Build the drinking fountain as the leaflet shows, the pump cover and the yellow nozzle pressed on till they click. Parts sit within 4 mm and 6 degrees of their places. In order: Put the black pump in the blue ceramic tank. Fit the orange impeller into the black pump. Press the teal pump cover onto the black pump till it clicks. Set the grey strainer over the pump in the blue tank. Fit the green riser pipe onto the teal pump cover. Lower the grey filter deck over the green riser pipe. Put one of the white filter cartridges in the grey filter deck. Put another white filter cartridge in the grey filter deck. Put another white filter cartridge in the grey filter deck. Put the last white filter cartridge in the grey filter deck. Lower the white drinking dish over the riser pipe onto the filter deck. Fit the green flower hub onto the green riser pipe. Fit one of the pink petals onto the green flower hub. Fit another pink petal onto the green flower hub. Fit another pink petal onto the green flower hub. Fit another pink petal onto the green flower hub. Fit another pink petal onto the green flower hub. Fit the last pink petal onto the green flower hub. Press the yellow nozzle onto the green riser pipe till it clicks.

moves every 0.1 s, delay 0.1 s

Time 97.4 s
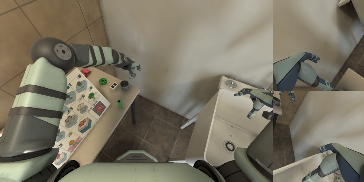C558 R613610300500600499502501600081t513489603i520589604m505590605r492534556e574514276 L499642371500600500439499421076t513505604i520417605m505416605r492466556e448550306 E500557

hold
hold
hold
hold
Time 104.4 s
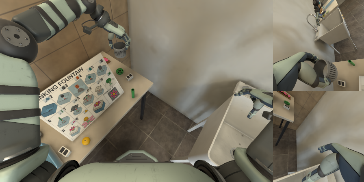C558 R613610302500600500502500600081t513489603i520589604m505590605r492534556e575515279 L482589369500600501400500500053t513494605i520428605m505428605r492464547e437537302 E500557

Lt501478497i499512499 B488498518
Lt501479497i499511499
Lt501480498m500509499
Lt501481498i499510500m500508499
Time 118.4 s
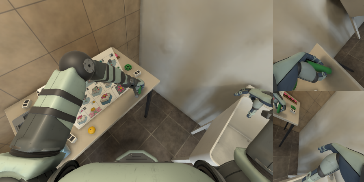C558 R613610302500600499502501600081t513489603i520589604m505590605r492534556e574515278 L506666357497600501429499430016t513475605i520446606m505447605r492466556e458561309 E500557

Lt502482493i498510496m500508496
Li498511497
L499497499i498512496m500506497r500500498
L498488498500500499500t502491497i499510497m500503499r500500498
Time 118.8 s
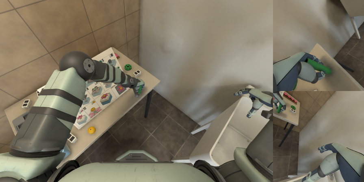C558 R613610302500600499502501600081t513489603i520589604m505590605r492534556e574515278 L506666357497600501429499430011t512472603i520446605m505450604r492466553e458561309 E500557

L495477497500501498500r500500498
L485468493r500500498e481473496
L475463487499502499500i498509497r500500498
L468461482499503499500
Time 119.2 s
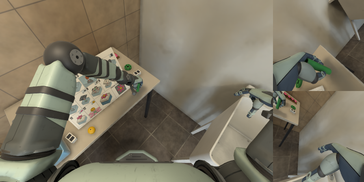C558 R613610302500600499502501600081t513489603i520589604m505590605r492534556e574515278 L502655355499600501428500431012t512473603i521447605m505450604r492466550e454553308 E500557

L465463480500503499500t503488497r500499498
L464464480500503500500t503486496i498510497m500504498
L464463481500504500500t503484495i498511497m500505498
L464463481499504500500i498512496r500499499
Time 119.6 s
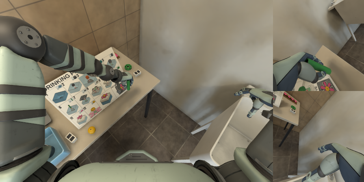C558 R613610302500600499502501600081t513489603i520589604m505590605r492534556e574515278 L487638347500600501424500434012t513472604i520447605m505450604r492465548e441536301 E500557

L464464480499503500500
L466466481500503500500r500499499
L469469483500503500500
L475475486
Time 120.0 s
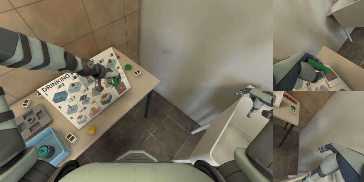C558 R613610302500600499502501600081t513489603i520589604m505590605r492534556e574515278 L472623340500600501421501438011t513472604i520447605m505450604r492464547e428523289 E500557

L483483490499502501500t502487496i499511497m500504499
L491491495t502489497i499510497m500503499
L497497499500500500500t502490497i499509497m500502499
hold
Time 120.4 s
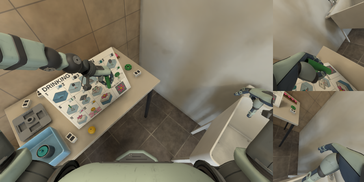C558 R613610302500600499502501600081t513489603i520589604m505590605r492534556e574515278 L466617337500600500420500440012t513473604i520447606m505450604r492464547e422517281 E500557

hold
B500500501
B500500507
B500500520
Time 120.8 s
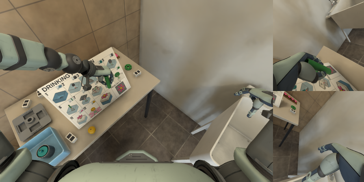C558 R613610302500600499502501600081t513489603i520589604m505590605r492534556e574515278 L466617336500600500420500440012t513473604i520447605m505450604r492464547e422517280 E500557

B500500535
B500500547
B500500557
B500500565
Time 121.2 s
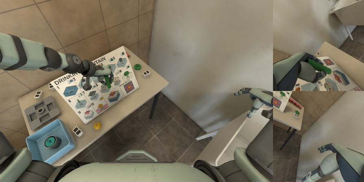C558 R613610302500600499502501600081t513489603i520589604m505590605r492534556e575515276 L466617337500600500420500440012t513473604i520447605m505450604r492464547e423517282 E500557

B500500570
B500500572
B500500570
B500500565
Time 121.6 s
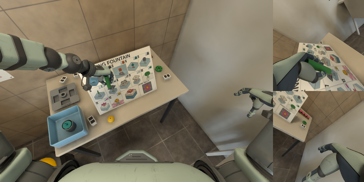C558 R613610302500600499502501600081t513489603i520589604m505590605r492534556e576515276 L466617336500600500420500440012t513473604i520447605m505450604r492464547e424517282 E500557

B500500558
Lt503489496 B500500549
B500500537
B500500523
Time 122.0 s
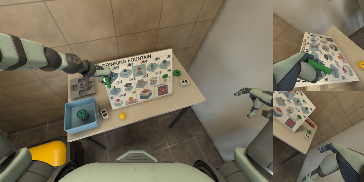C558 R613610302500600499502501600081t513489603i520589604m505590605r492534556e575515277 L466617336500600500420500440012t513473604i520447605m505450604r492464547e423517281 E500557

B500500509
hold
hold
L492505495500501500500 B500500501
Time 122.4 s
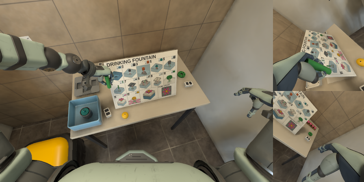C558 R613610302500600499502501600081t513489603i520589604m505590605r492534556e574515278 L466617337500600500420500440012t513473604i520447605m505450604r492464547e422517280 E500557

L482511490500502500500
L472516486500502500500
L466520483500503500500
L463522481500504500500
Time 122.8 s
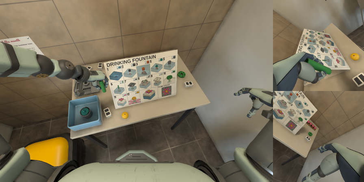C558 R613610302500600499502501600081t513489603i520589604m505590605r492534556e574515278 L457622332500600500419500442012t513473604i520447605m505450604r492464547e417519280 E500557

L462524479500504500500
L461525479500504500500
L462524480500504501500
L464522481500504501500
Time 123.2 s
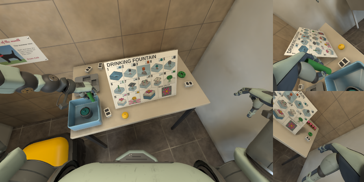C558 R613610302500600499502501600081t513489603i520589604m505590605r492534556e574515278 L441633324500600500415500447012t513473604i520447605m505450604r492464547e406526278 E500557

L468520483500503500500
L475515486500502500500
L482510490500502501500
L491505495
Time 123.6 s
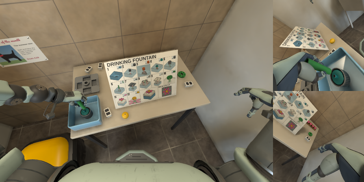C558 R613610302500600499502501600081t513489603i520589604m505590605r492534556e575515278 L428641318500600500413500451012t513473604i520447605m505450604r492464547e398532275 E500557

hold
L501499499
hold
hold
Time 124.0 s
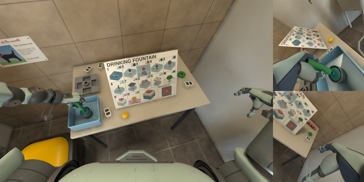C558 R613610302500600499502501600081t513489603i520589604m505590605r492534556e574515278 L427642317500600500412500452012t513473604i520447605m505450604r492464547e397533275 E500557

hold
L501499499
hold
L501499499500500499500
hold
L500500499500500500500
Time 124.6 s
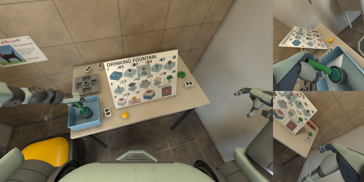C558 R613610302500600499502501600081t513489603i520589604m505590605r492534556e574515278 L427642317500600500412500452012t513473604i520447605m505450604r492464547e397533275 E500557

hold
L499503500500500499500
L497509500500500497500
L497511499499500497500
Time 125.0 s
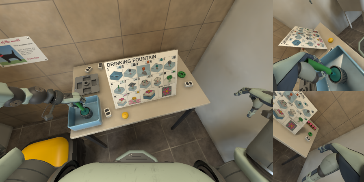C558 R613610302500600499502501600081t513489603i520589604m505590605r492534556e574515278 L427643318501600500413501452012t513473604i520447605m505450604r492464547e397533275 E500557

L498508499499500498500
L500506499500500499500
L500505499
L500503499
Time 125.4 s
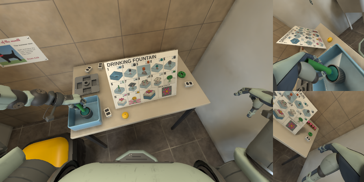C558 R613610302500600499502501600081t513489603i520589604m505590605r492534556e574515278 L426647318504600499413503452012t513473604i520447605m505450604r492464547e395538277 E500557

Lt503490497i498510496
hold
hold
L500502499
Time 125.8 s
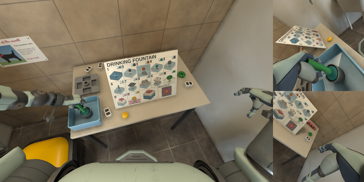C558 R613610302500600499502501600081t513489603i520589604m505590605r492534556e574515278 L426648318504600499413503452012t514473604i520447605m505451604r492464547e395539277 E500557

L500504499500500499500
L500506499
L500507499500500499500t502487496i498510497
L499508499500500499500t502485495i498511496m499502499
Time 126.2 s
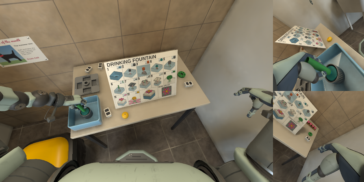C558 R613610302500600499502501600081t513489603i520589604m505590605r492534556e574515279 L426649318505600499413505452012t514473604i520447605m505451603r492464547e394540278 E500557

L499509499t502483494i498512496m499503499
L499507499500500500500
Lt503484495
hold
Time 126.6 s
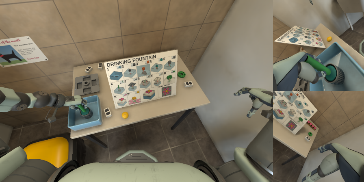C558 R613610302500600499502501600081t513489603i520589604m505590605r492534556e574515279 L426651318507600500413506452011t513473604i520447605m504452603r492464547e393542279 E500557

hold
L499502498
L499500498
L499500499
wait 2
Lt502488497i498510497m500501500
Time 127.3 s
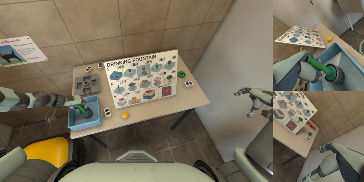C558 R613610302500600499502501600081t513489603i520589604m505590605r492534556e574515279 L426650318507600500413505452011t513472604i520447605m504452603r492464547e393542278 E500557

Lt500496499i499504499
Lt500501500i500499500m500499500
hold
Lt500501500i500499500
Lm500499500
Lt500503500i500497500m500497500
Lt500507500i500493500m500491501r500501502
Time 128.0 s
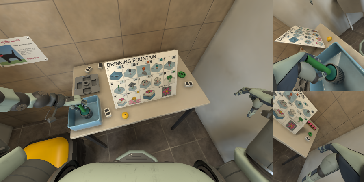C558 R613610302500600499502501600081t513489603i520589604m505590605r492534556e574515278 L426650318506600500413505452015t513475604i520444605m504450604r492464547e393542278 E500557

Lt500511500i500489500m500487501r500502505
Li500493500r500502506
Lm501493501r500501505
Lr500500504
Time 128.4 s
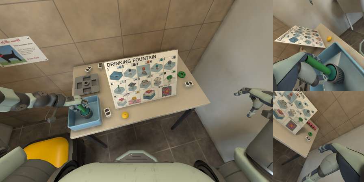C558 R613610302500600499502501600081t513489603i520589604m505590605r492534556e574515278 L426650318506600500413505452036t513484604i520435605m504438605r492466552e393542278 E500557

L500498499
L501489499
L502478499
L502469499e504478486
